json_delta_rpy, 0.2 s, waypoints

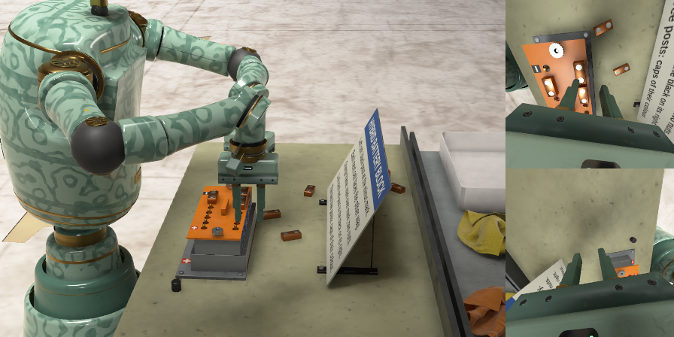R 459 -336 217, -1 0 -100, -100 -3 1, 31. L 424 6 143, 0 -1 -100, 95 -30 0, 38. Base. Camera 616 -1701 875, -10 92 -38, 99 10 -2

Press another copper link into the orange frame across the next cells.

{"right": {"position": {"x": -0.1, "y": -0.1, "z": 0.1}}, "left": {"position": {"x": 12.7, "y": 26.3, "z": 0.1}, "rotation": {"roll": -0.1, "pitch": -0.2, "yaw": -14.3}}}
